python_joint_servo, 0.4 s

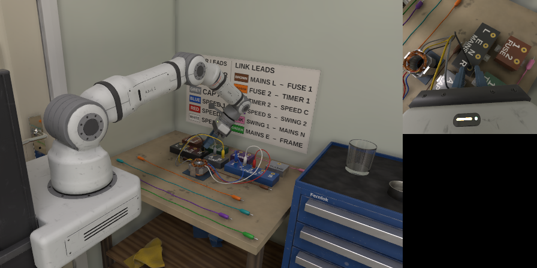R joints 5 74 51 25 83 -142, 697 42 61, -37 45 -81, 78 62 -1, 23. Torso joints 602. Base. Camera -376 -642 602, 78 52 -36, 56 -82 3
arm.servo_j([0.082, 1.283, 0.886, 0.440, 1.448, -2.481])
arm.gripper.move(0.023)
torso.move(0.602)
base.move(0.000, 0.000, 0.000)

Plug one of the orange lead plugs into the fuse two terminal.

arm.servo_j([0.109, 1.251, 0.765, 0.397, 1.573, -2.422])
